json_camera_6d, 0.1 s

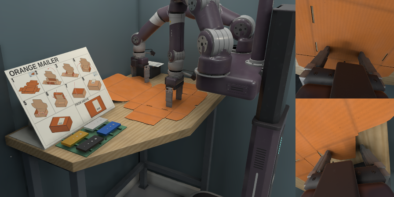R -42 -112 1715, 3 93 36, -70 -23 68, 94. L 125 11 1449, -1 92 39, 51 -33 80, 94. Base. Camera 582, 1 -92 -39
{"right": {"position": [-0.042, -0.112, 1.715], "rotation": [-0.714, 0.272, -0.645, -0.699, -0.232, 0.677], "gripper": 0.094}, "left": {"position": [0.125, 0.011, 1.449], "rotation": [-0.861, -0.207, 0.465, 0.509, -0.328, 0.796], "gripper": 0.094}, "base": [0.000, 0.000, 0.000]}

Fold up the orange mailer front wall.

{"right": {"position": [-0.039, -0.112, 1.713], "rotation": [-0.714, 0.272, -0.645, -0.699, -0.232, 0.676], "gripper": 0.094}, "left": {"position": [0.124, 0.021, 1.452], "rotation": [-0.862, -0.208, 0.463, 0.507, -0.330, 0.796], "gripper": 0.094}, "base": [0.000, 0.000, 0.000]}
